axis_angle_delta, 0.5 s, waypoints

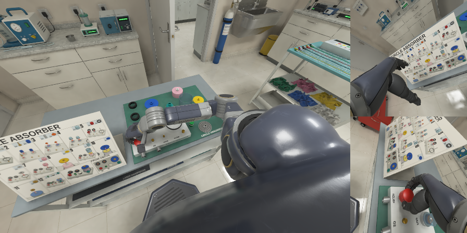R 391 0 90, -1 0 -100, 64 76 0, 35, tips 14 22 124, 24 72 125, 6 72 125, -11 43 56, -22 42 51. L 319 370 309, 0 0 -100, -100 0 0, 96, tips 15 12 123, 21 -106 124, 4 -106 125, -13 -107 122, -28 -104 102. Base. Head -30 54. Camera 95 -36 630, 51 -30 -81, -50 -86 0

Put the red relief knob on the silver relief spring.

right position: 0.2 0.0 -0.1; rotation: -0.01 0.00 -1.00 60.2; gripper: 2.0; thumb: 0.2 1.4 -0.3; index: -0.1 -0.6 -0.1; middle: 0.0 -0.8 -0.2; ring: 0.0 0.0 0.0; little: 0.0 0.0 0.0
left position: 0.0 0.1 0.0; rotation: 0.56 -0.82 0.10 0.1
base: 0.0 0.0 0.0
